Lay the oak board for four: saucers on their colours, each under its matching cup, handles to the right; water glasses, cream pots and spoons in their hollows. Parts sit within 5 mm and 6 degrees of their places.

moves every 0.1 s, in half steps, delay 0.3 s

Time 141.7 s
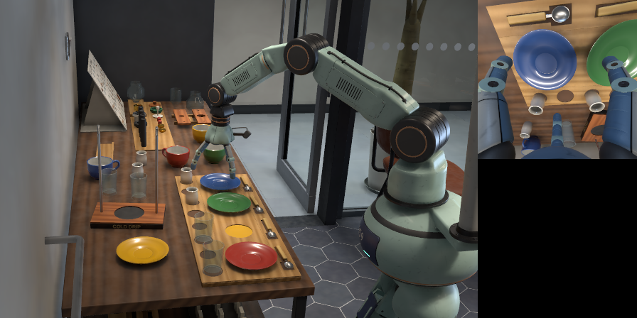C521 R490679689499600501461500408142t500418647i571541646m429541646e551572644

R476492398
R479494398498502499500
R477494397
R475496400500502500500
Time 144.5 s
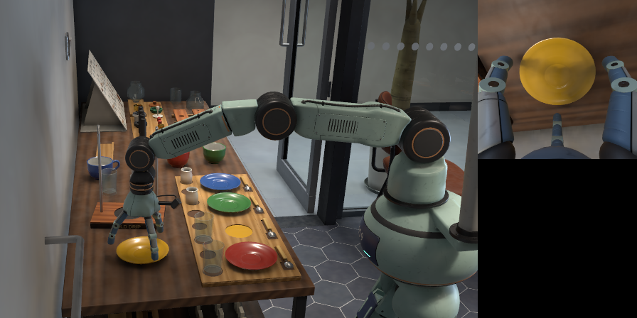C521 R446696588500600500454500411142t500418647i571541646m429541646e528606593

R500520500t500512500i489493500m511494500
R500510500t500511500i490494500m510494500
Rt500501500i500499500m501500500
Rt500503502i492495503m507496503
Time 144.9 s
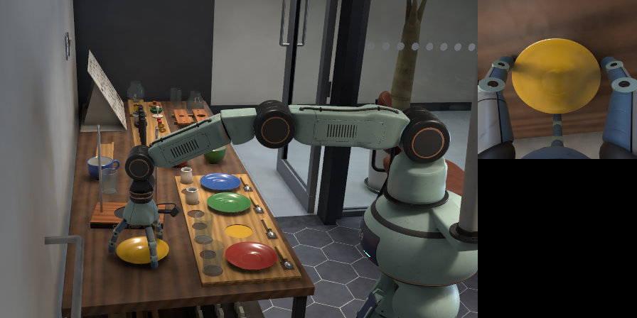C521 R446702587500600500454500411135t500423647i565538647m435537647e528611593

Rt500510503i482489504m516490504
Rt500517504i475486504m523486504
Rm522488503
Ri477487503m522489503
R500496500
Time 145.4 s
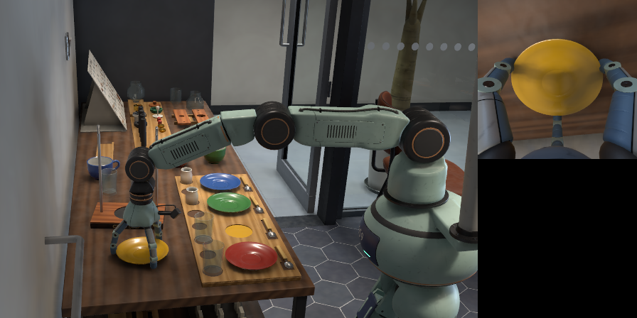C521 R446702587500600500454500411131t500425647i563536647m437535647e528611593

R503472503t500517503
R508440506i478486503
R524416515
R545408525
R567420536
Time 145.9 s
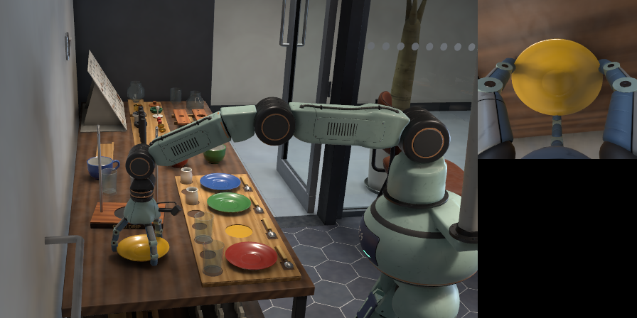C521 R447696588500600500454500411131t500425647i563536647m437535647e528603593

R580440544
R591458551
R595472552
R598482551
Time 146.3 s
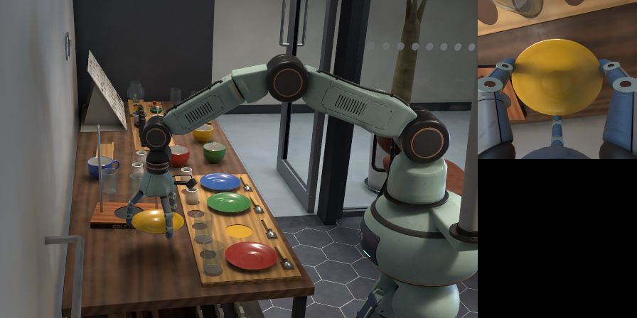C521 R460679595499600500454500411131t500425647i563536647m437536647e536574597

R597484553
R597488553
R597494553
R597510553
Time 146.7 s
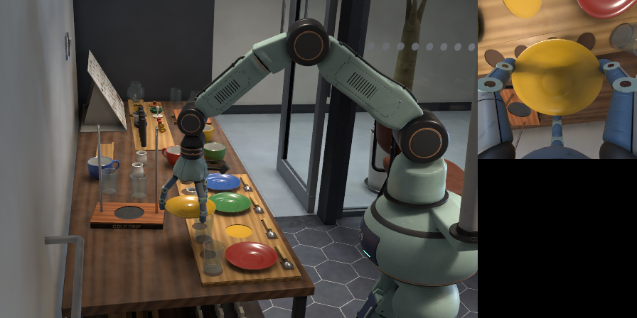C521 R481675607499600500454499411131t500425647i563536647m437536647e548555602

R589528546
R573556538
R555580531
R531582519
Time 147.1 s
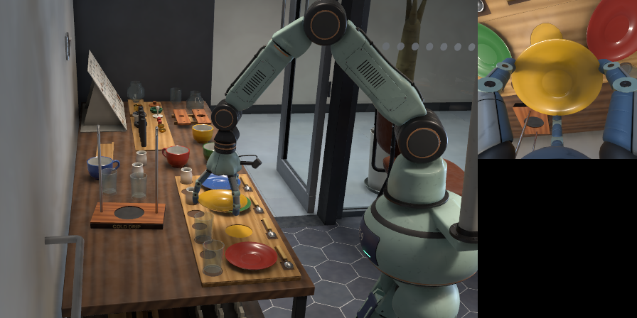C521 R502677618499600500454500411131t500425647i563536647m437536647e556547608

R515570507
R506540500
hold
R500498500
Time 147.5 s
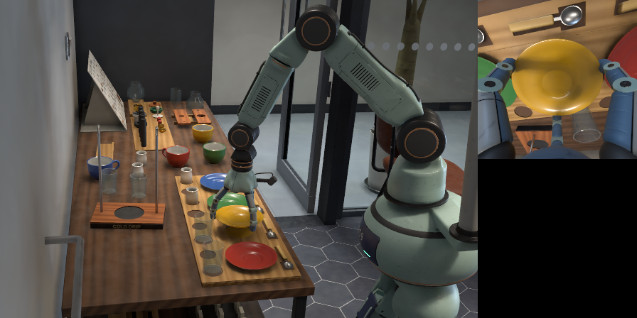C521 R510694622500600500454500411131t500425647i563536647m437536647e550555612

hold
R499500502t500516503i478485503
R499506502
R497514500503500500500
R497514500
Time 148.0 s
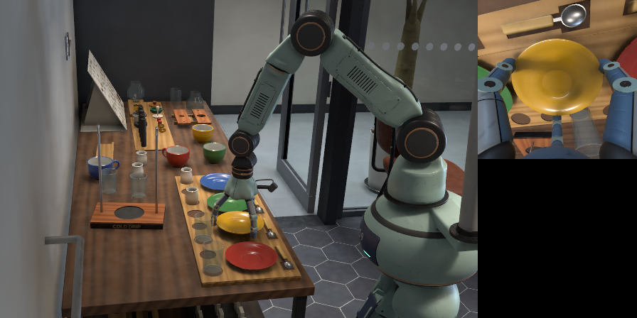C521 R511696622500600500454500411131t500425647i563536647m437536647e549556612

R498510499
R500506500
hold
R502500501
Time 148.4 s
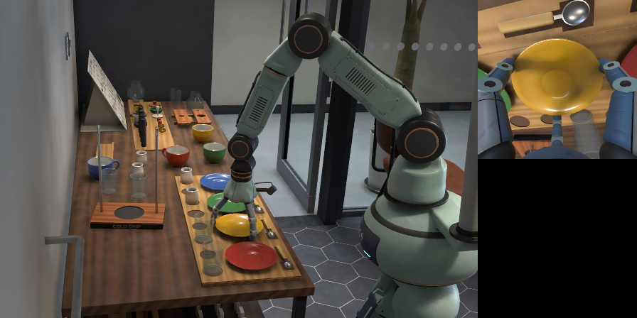C521 R510698623500600502454501411131t500424647i563536647m437536647e547558612

hold
R500500500
hold
R500500500t500512503i483489503m516491503
Rt500504501i494496501m505497501
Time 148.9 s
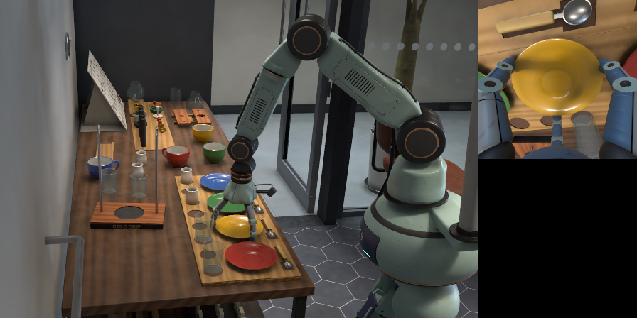C521 R510699623500600502454501411132t500424647i563535647m437535647e547558612

Rt500499500i501501500m499501500
Rt500497500i503502500m497502500
Rt500496500i504502501m496503501
Rt500495500i506504500m494504500
Rt500497500i504503500
Rt500499500
R500496500
R500476500
R500452500
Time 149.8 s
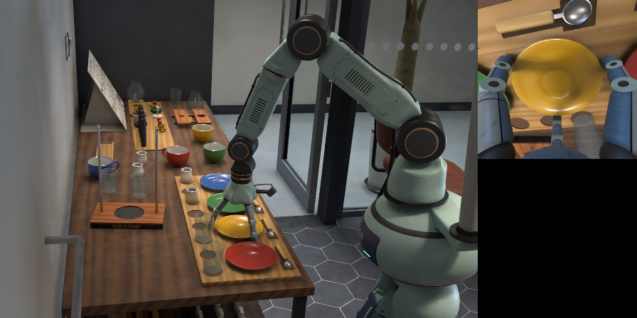C521 R510699623500600502454501411142t500417647i571541646m429540647e547558612

R500430500
R500418500
R500426500
R500442500
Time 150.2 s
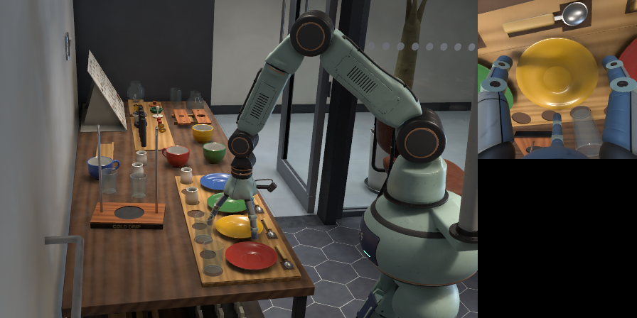C521 R510692623500600502454501411142t500417647i571541646m429541647e552551611

R500468500
hold
hold
hold
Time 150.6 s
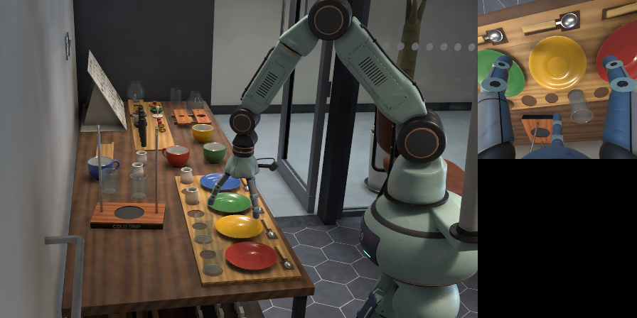C521 R510677623500600502454501411142t500417647i571541646m429541647e560544609

hold
B500499500
B500497500
B501494500
B501491500
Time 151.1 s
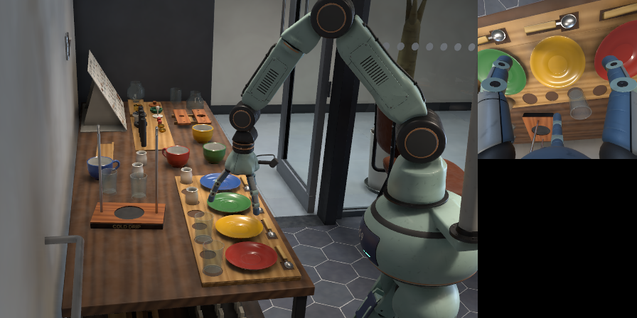C521 R510677623500600502454501411142t500417647i571541646m429541647e560544610

R499500502 B502489500
B502487500
B502484500
B502482500
